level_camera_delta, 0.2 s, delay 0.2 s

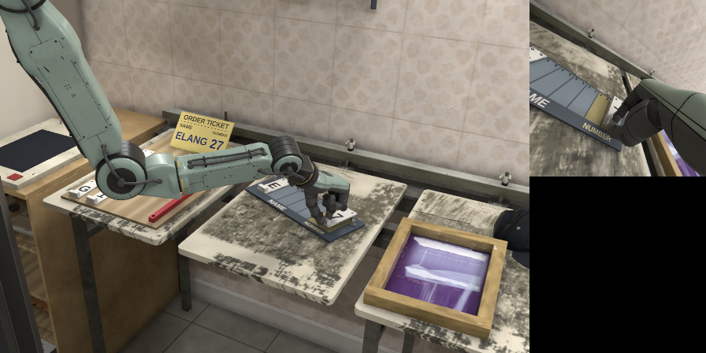R 160 752 1237, 10 99 7, 81 -13 58, 0, tips 20 41 148, 22 68 150, 8 53 77, -13 51 68. Base. Camera 800, 1 46 89, 100 -1 0

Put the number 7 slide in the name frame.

R501510500497497501499t501506499i501494498m500500500r500500500 B500500500
